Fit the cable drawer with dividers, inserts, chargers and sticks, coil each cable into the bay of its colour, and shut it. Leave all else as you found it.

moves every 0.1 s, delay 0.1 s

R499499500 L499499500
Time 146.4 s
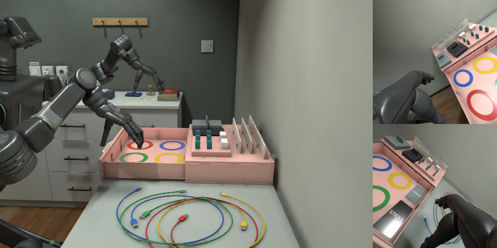C518 R446594492500600500600500502096t515488623i521606624m504606625r487607622l472604602e395575423 L456575598500600500400500498096t515512623i521394624m504394625r487393622l472396602e393565654

hold
Ri501500500r500489501l500498501
Ri502500500m501500500r500458494l502476507
Rm502500500r502437467l506446496
Rm502500500r503451448l507440468
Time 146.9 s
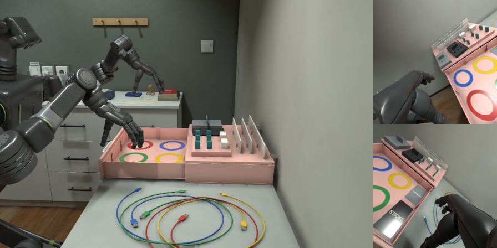C518 R446594492500600500600500502096t515488623i523605624m505606625r487575619l473587608e395575423 L456575598500600500400500498096t515512623i521394624m504394625r487393622l472396602e393565654

Ri501500500l505463455
Rl501490466
hold
Ri500498501r500501495l500501494
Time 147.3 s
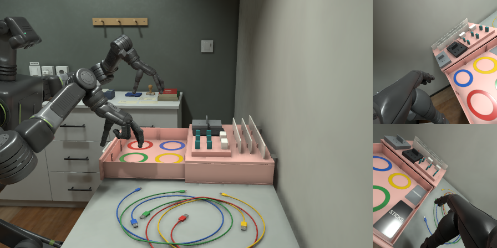C518 R446594492500600500600500502096t515488623i524605624m506606625r490539571l479538564e395575423 L456575598500600500400500498096t515512623i521394624m504394625r487393622l472396602e393565654

R499496500t500506501i500491501m500494500
R499491500t500511501i500486501m500488500
R499486500t500512501i500488500m500488500
R499485500t500513500i500490500m500488500
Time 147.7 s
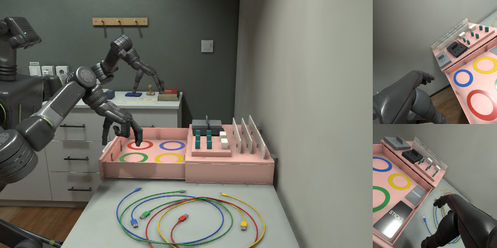C518 R446592492500600500600500502084t515496624i524593626m506597625r490540566l479539560e396575423 L456575598500600500400500498096t515512623i521394624m504394625r487393622l472396602e393565654

R499489500t500512500i500489500m500488500
R499494500t500513500i500489500m500488500
Rt500512500i500489500m500488500
Rt500511500i500488500m500488500
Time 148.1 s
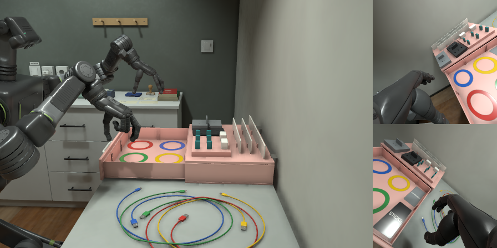C518 R446589492500600500600500502054t515512624i524580626m506582625r490540566l479539560e396573424 L456575598500600500400500498096t515512623i521394624m504394625r487393622l472396602e393565654

Rt500510500i500487500m500488500
Rt500509500i500487500m500488500
Rt500510500i500493500m500489500
R498498500t500509500i500496500m500494500
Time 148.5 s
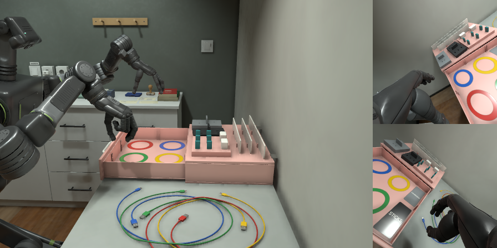C518 R446589492500600500600500502026t515524624i524564626m506567626r490540566l479539560e396573424 L456575598500600500400500498096t515512623i521394624m504394625r487393622l472396602e393565654

Rt500504500m500497500
Rt500500499
Rt500505499i500496499m500496499r500500499l500501499
Rt500502500i500500499m500499500r499500500l500501500
Rt500503499i500498499m500498499r500500499
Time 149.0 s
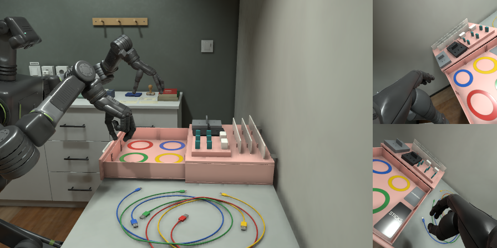C518 R446588492500600500600500502013t515532624i524560625m506560625r490540566l478539559e396573424 L456575598500600500400500498096t515512623i521394624m504394625r487393622l472396602e393565654

R499497500t500500501i500502500m500501500r500500501 L499498500
R498492500e498494500 L498491500e502501496
R498483500500500499500e495485501 L497482500500500499500e503498493
R497474500e493476501 L496473499e502492490
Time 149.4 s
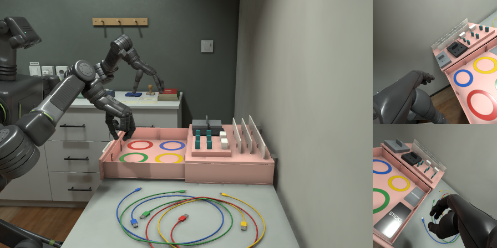C518 R446588492500600500600500502013t515533625i524561625m506561625r490540566l478540560e396572424 L456574598500600500400500498096t515512623i521394624m504394625r487393622l472396602e393565654

R497470500e493472502 L497470500e502487489
R499469500r500500499e494471502 L499470500e502485488
R500473499e494473502 L500473500e501485489
R501476500e494474502 L500476499e500485490
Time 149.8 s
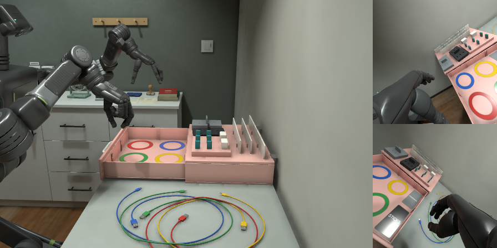C518 R445576492501600500600499502013t515533625i524561625m506561625r490540566l478540560e394561425 L455562598501600500400501498096t515512623i521394624m504394625r487393622l472396602e394560650

R500478500e494475501 L500478500e500485491
R500482500e494478501 L500482500e500489491
R500488500e494483500 L501489500e500495492
R500496500 L501496500500500500500e501501493
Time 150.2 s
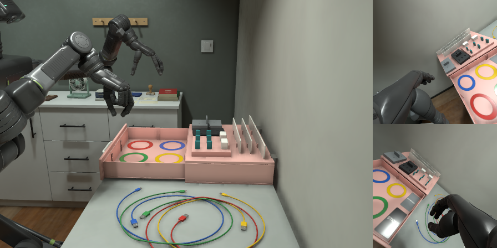C518 R445568492500600500600500502014t515533625i524561625m506561625r490540566l478540560e391551425 L455554598500600500400500498096t515512623i521394624m504394625r487393622l472396602e394554646

R500500500500500501500
hold
hold
hold
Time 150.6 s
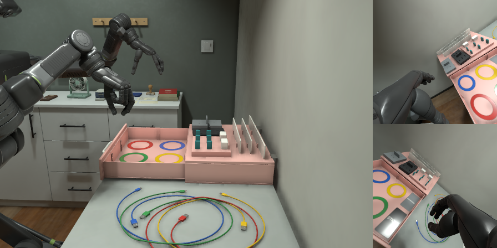C518 R446567492499600500600501502014t515533625i524561625m506561625r490540566l478540560e390549425 L456553598500600500400500498096t515512623i521394624m504394625r487393622l472396602e394555645

R498498500
B506501504
B517504512
B531508521
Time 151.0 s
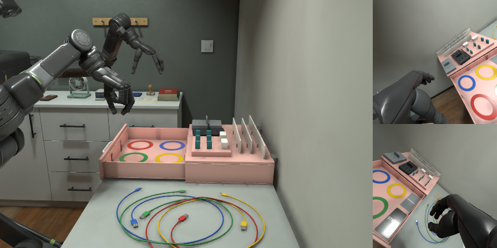C518 R446567492500600500600500502014t515533625i524561625m506561625r490540566l478540560e391549426 L455553598500600500400500497096t515512623i521394624m504394625r487393622l472396602e394555645

B542511528
B550514534
L503502502 B553515536
B552514535
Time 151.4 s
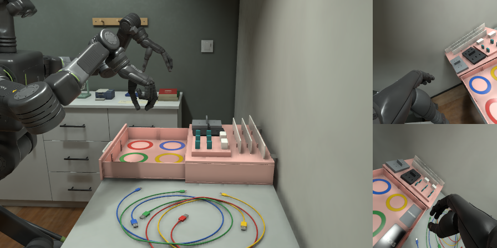C518 R470567510499600500599501512014t515533625i524561625m506561625r490540566l478540560e425549440 L470553616500600500401500488096t515512623i521394624m504394625r487393622l472396602e404555659

B547513532
B539510527
B529507520
B516504512
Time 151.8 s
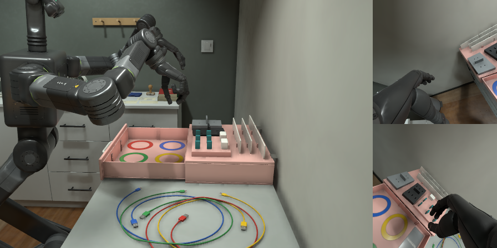C518 R489567528499600500598501520014t515533625i524561625m506561625r490540566l478540560e445549452 L480554633500600500402500480096t515512623i521394624m504394625r487393622l472396602e410555669

hold
hold
hold
hold
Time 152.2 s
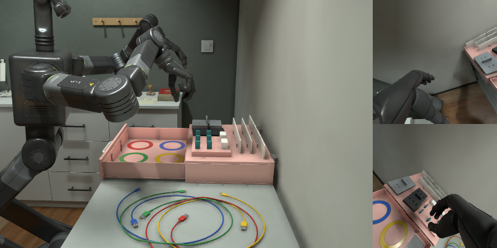C518 R491566531500600500598500522014t515533625i524561625m506561625r490540566l478540560e451549455 L480553637501600500402501478096t515512623i521394624m504394625r487393622l472396602e411555671

hold
hold
hold
hold
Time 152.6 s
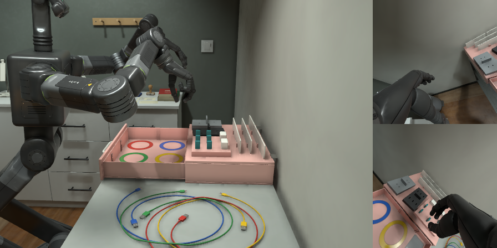C518 R493567532499600500598501522014t515533625i524561625m506561625r490540566l478540560e451549455 L482553637500600500402500478096t515512623i521394624m504394625r487393622l472396602e411555671

hold
hold
hold
R504501501 L498501499500502500500
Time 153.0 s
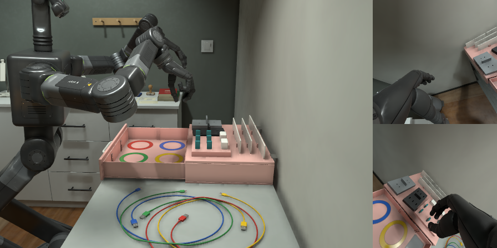C518 R492567532500600500598500522014t515533625i524561625m506561625r490540566l478540560e451549455 L481553637500600500402500478096t515512623i521394624m504394625r487393622l472396602e411555671

R510504502500501499500 L496503498500505500500e493499506
R522508504500503497500 L492507498500509500500e486499511
R531511505500504496500 L490510497500513500500e484503512
R541515506501505495500 L488514496500517500500
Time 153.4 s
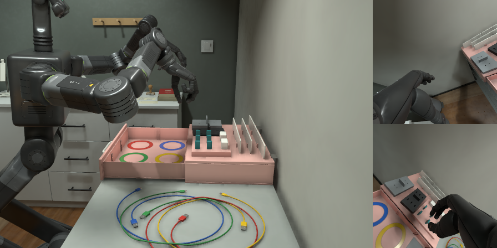C518 R499569533502600500598498519014t515533625i524561625m506561625r490540566l478540560e453550458 L480555636500600500401500486096t515512623i521394624m504394625r487393622l472396602e407555674

R546518508501505494500 L487517495500519500500
R550519508501505493500 L486517495500520500500
R550519508500505493500 L486517495500520500500
R550518507500506493500 L486516495499520500500
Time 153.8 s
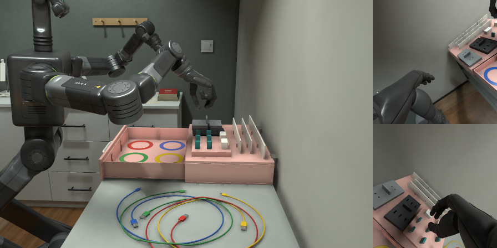C518 R517577535509600500599491513014t515533625i524561625m506561625r490540566l478540560e456554465 L475562635500600501401500512096t515512623i521394624m504394625r487393622l472396602e401560678

R549518508501506493500 L486516494499520500500
R550519508501506493500 L486517495500520500500
R550519508501506493500 L486517495500519500500
R550518508501505493500 L486518494500519500500e488515502
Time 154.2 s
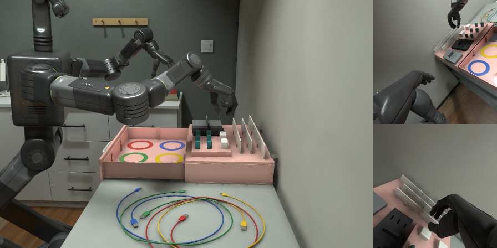C518 R535583538515599500599485506014t515533625i524561625m506561625r490540566l478540560e459556472 L470568633500600500406500535096t515512623i521394624m504394625r487393622l472396602e396564680

R549518508501505493500 L486517494500519500500
R545516507501505493500 L487515495500518500500
R539515506501505494500 L488513496500516500500
R528510504500504495500 L491510496500512500500
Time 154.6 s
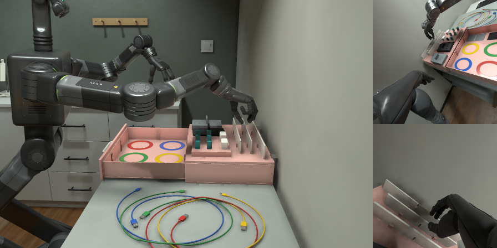C518 R555591541523597499597477499014t515533625i524561625m506561625r490540566l478540560e463558486 L465575631500600500419500558096t515512623i521394624m504394625r487393622l472396602e392569681

R518505502 L494506497500508500500
R508500501
R502499499501500499500
hold
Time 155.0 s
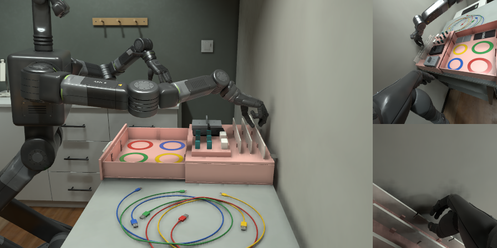C518 R564594543527596498596473496014t515533625i524561625m506561625r490540566l478540560e464558496 L463579630500600500427500568096t515512623i521394624m504394625r487393622l472396602e390570681

hold
hold
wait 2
L498498498
hold
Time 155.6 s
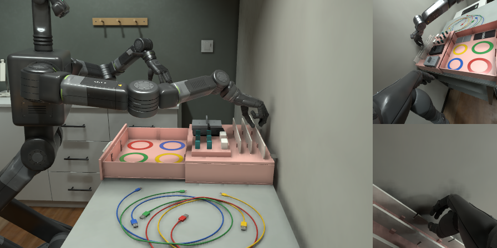C518 R564594542527596499596473496014t515533625i524561625m506561625r490540566l478540560e464559495 L463579630500600500426500568096t515512623i521394624m504394625r487393622l472396602e390570681

hold
hold
R499502499
R499505499
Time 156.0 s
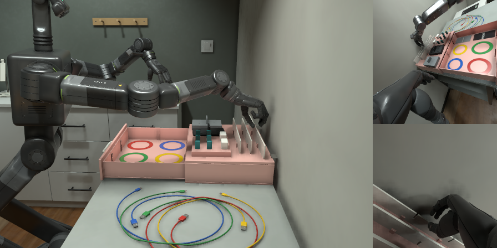C518 R564594542527596499596473496014t515533625i524561625m506561625r490540566l478540560e464559495 L463578630500600500426500568096t515512623i521394624m504394625r487393622l472396602e390570681

R499510498500501499500
R499513498
R499512499
R499508499
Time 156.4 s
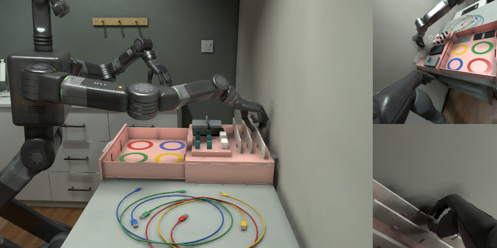C518 R564599542528596498596472495014t515533625i524561625m506561625r490540566l478540560e463560495 L463578630500600500426500568096t515512623i521394624m504394625r487393622l472396602e390570681

R499504499
hold
R499499499
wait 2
Rt500507499i500496500m500496500
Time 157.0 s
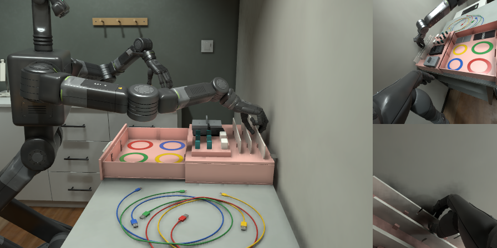C518 R564600542528596498596472495014t515533625i524561625m506561625r490540566l478540560e463562495 L463578630500600500426500568096t515512623i521394624m504394625r487393622l472396602e390570681

hold
Rt500506500i500496500m500495500
Rt500504500i500496500m500495500
Rt500499500i500496500m500495500
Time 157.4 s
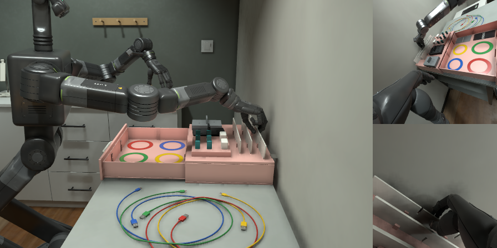C518 R564600542528596498596472495003t515539625i524557625m506557625r490540566l478540560e463562495 L463578630500600500426500568096t515512623i521394624m504394625r487393622l472396602e390570681

Ri500495500m500501500
Rt500506498i500499499m500498498
Rt501514496i499498499m500496498r500500498l501500498
Rt502519494i498496498m500493497r500500497
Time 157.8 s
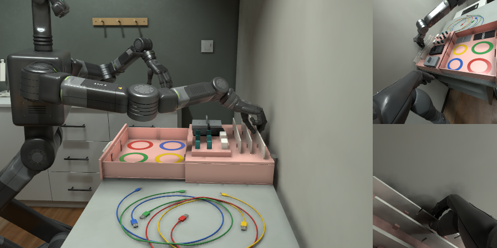C518 R564600542528596498596472495002t515537625i524554626m506555625r490540566l478540560e463562495 L463578630500600500426500568096t515512623i521394624m504394625r487393622l472396602e390570681

Ri498494497m499492496r500500497l501500497
Ri498493497r500500497
Rm499491496r500500497l501500498
Rt502515494r500500497l500500498
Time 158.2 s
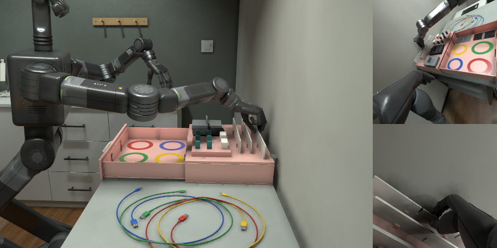C518 R563600542528596498596472495000t515541624i523555625m506555625r490540562l479540557e463562495 L463578630500600500426500568096t515512623i521394624m504394625r487393622l472396602e390570681

Rr500500497l500500498
hold
Rr500501497l500501498
R499495499
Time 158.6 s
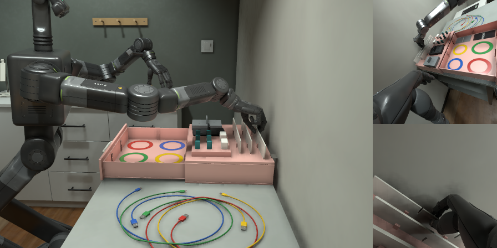C518 R564600542528596498596472495000t515541624i523555625m506555625r490540559l479540554e463562495 L463578630500600500426500568096t515512623i521394624m504394625r487393622l472396602e390570681

R499489499
R498477499r500501499l500501498
R496463499
R484458500500500500500e501487487
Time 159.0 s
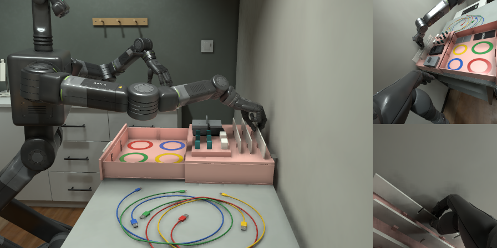C518 R563597542528596498596472495000t515541624i523555625m506555626r490541557l478541552e463560495 L463578630500600500426500568096t515512623i521394624m504394625r487393622l472396602e390570681

R465466501500500502500t501515494m500493496r499501499e498494475
R449480501499500503500
R441491501499500503500
R439500501499500504500
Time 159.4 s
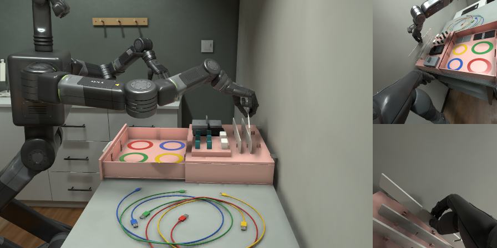C518 R549583543527596498596473495000t515541624i523556625m507554625r490542556l478542551e462557483 L463578630500600500426500568096t515512623i521394624m504394625r487393622l472396602e390570681

R439503501500500504500
R438503502500500504500
R439503502500500504500
R438503502499500504500
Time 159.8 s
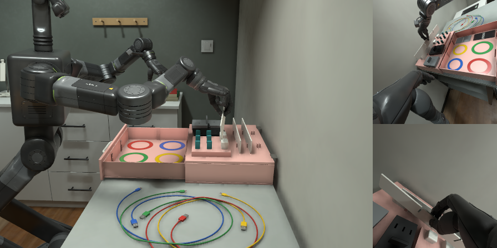C518 R526584544523597498597477495000t515541624i523556625m507554625r490542556l478542551e459558473 L463578630500600500426500568096t515512623i521394624m504394625r487393622l472396602e390570681

R438503501499500504500e496506491
R437502502499500504500e498500493
R438502502500500504500e499486493
R439502502499500504500e501473496
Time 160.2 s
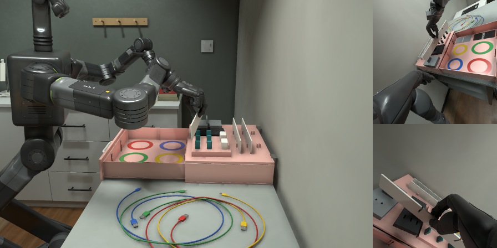C518 R505585545519598497598480495000t515541624i523556625m507554625r490542556l478542551e458559470 L463578630500600500426500568096t515512623i521394624m504394625r487393622l472396602e390571681

R438502501499500505500e502467501
R439504502499500505500e504467505
R442506502500500504500e503466512
R450510502500500504500e503469514
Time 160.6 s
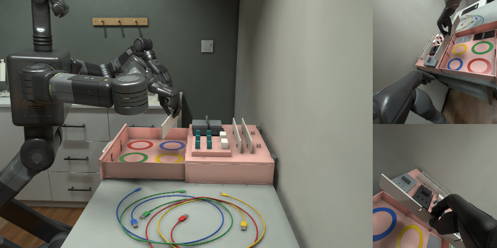C518 R481586546515599496599485495000t515541624i523556625m507554625r490542556l478542551e459548470 L463578630500600500426500568096t515512623i521394624m504394625r487393622l472396602e390571681

R461514500e502474514
R474521500t500515495i500493498r500501500e502480514
R486526500e502486512
R495527499499500501500e502494510
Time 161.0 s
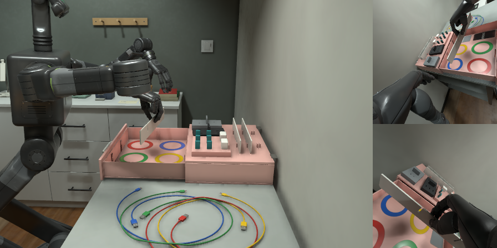C518 R465592546512599496599488495000t515540624i523556625m507554625r490542556l478542551e460538475 L463578630500600500426500568096t515512623i521394624m504394625r487393622l472396602e390570681

R498522499e502501507
R499513499
R499506499
L499499499
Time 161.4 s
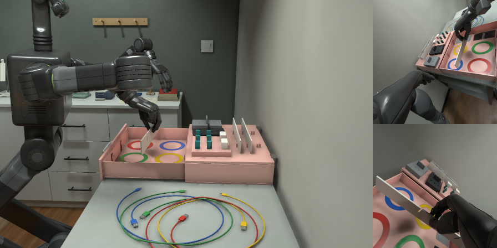C518 R464601547511599495599489495000t515540625i524555625m507554625r490543556l478542551e461537478 L463578630500600500426500568096t515512623i521394624m504394625r487393622l472396602e390570681

hold
hold
Rt500516494i498495498l501499502
hold
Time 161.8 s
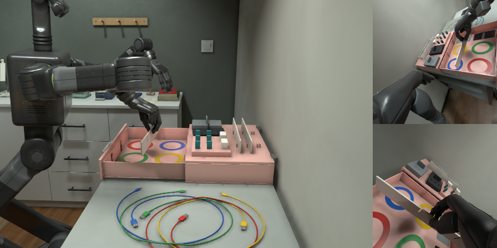C518 R464602546511599496599489495000t515540625i524555625m507554625r490543556l478541551e461537478 L463578630500600500426500568096t515512623i521394624m504394625r487393622l472396602e390570681

Ri499495498
Rl501499501
hold
Rl501499501
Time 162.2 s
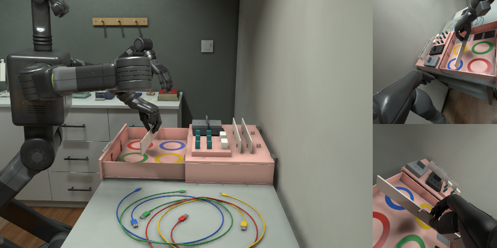C518 R464602546511599496599489495000t515540625i524555625m507554625r490543556l479540553e461537478 L463578630500600500426500568096t515512623i521394624m504394625r487393622l472396602e390570681

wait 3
R499499499501499501500
R499499500503496503500
R499500500503495504500
R499502500
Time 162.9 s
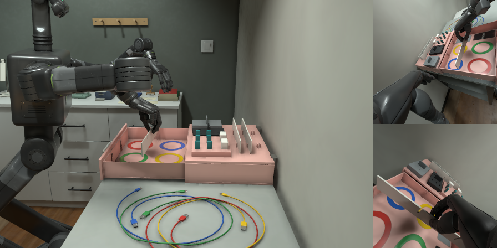C518 R464602547508600498600492499000t515540625i524555625m507554625r490543556l479539553e460538475 L463578630500600500426500568096t515512623i521394624m504394625r487393622l472396602e390570681

R499505499
R499506500
R499505502
R499503503
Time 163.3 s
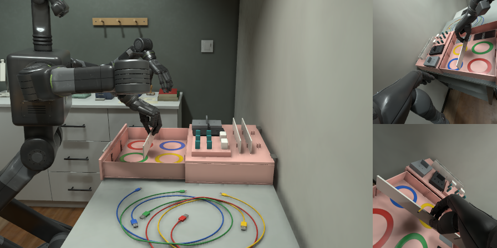C518 R464604547507600499600493500000t515540625i524555625m507554625r490543556l479539553e460539475 L463578630500600500426500568096t515512623i521394624m504394625r487393622l472396602e390570681

R499504501
R499505500
R499504499
hold
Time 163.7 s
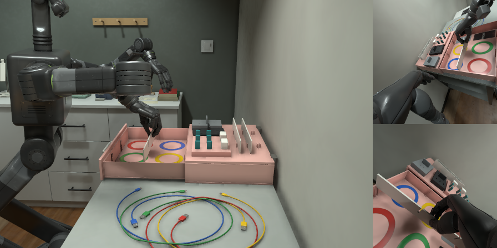C518 R464606548507600499600493500000t515540625i524555625m507554625r490543556l479539553e460540476 L463578630500600500426500568096t515512623i521394624m504394625r487393622l472396602e390570681

hold
R499500500
hold
hold
R499498500499500500500
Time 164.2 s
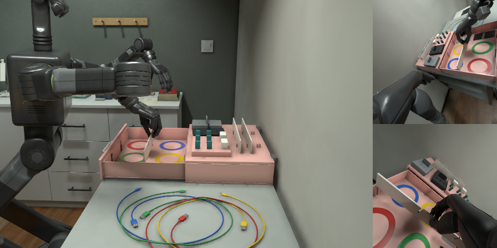C518 R464607548507600499600493500000t515540625i524555625m507554625r490543556l479539553e460541476 L463578630500600500426500568096t515512623i521394624m504394625r487393622l472396602e390570681

R499498501496500500500
hold
hold
hold
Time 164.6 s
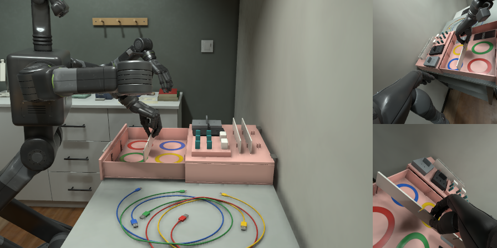C518 R464606548507600495600493500000t515540625i524555625m507554625r490543556l479539553e461540478 L463578630500600500426500568096t515512623i521394624m504394625r487393622l472396602e390570681

R499494499
R499488499
R499484499
R499485499
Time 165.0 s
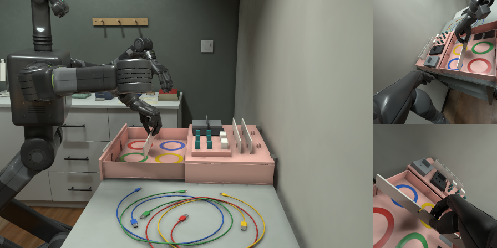C518 R464604548507600495600493500000t515540625i524555625m507554625r490543556l479539553e461539478 L463578630500600500426500568096t515512623i521394624m504394625r487393622l472396602e390570681

R499490499
hold
hold
R500499499
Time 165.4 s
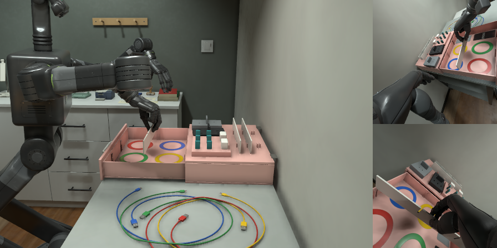C518 R464601548507600495600493500000t515540625i524555625m507554625r490543556l479539553e460537477 L463578630500600500426500568096t515512623i521394624m504394625r487393622l472396602e390570681

hold
R499500498501500500500
R499501496502500500500
R499503495503501500500
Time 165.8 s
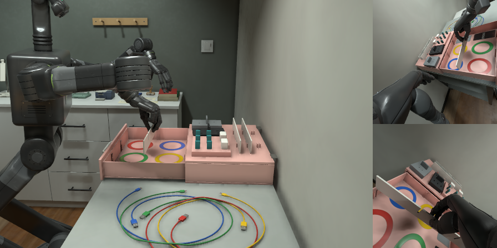C518 R464601547507600496600493500000t515540625i524555625m507554625r490543556l479539553e460537476 L463578630500600500426500568096t515512623i521394624m504394625r487393622l472396602e390570681

R500504497
R500505498
R500505500
R499505501
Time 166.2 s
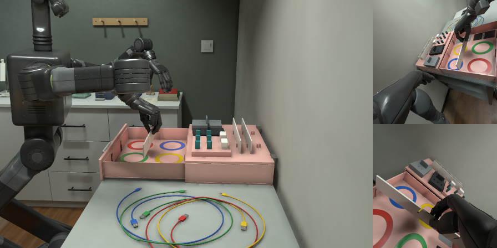C518 R464603547507600498600493499000t515540625i524555625m507554625r490543556l479539553e460539475 L463578630500600500426500568096t515512623i521394624m504394625r487393622l472396602e390570681

R499504502
R499504502
R499505501
R499505500
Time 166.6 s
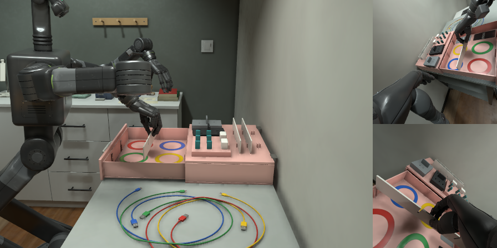C518 R464605548507600498600493499000t515540625i524555625m507554625r490543556l479539553e460540476 L463578630500600500426500568096t515512623i521394624m504394625r487393622l472396602e390570681

hold
R499500500
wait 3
R499499500499499500500
R499499501497499500500
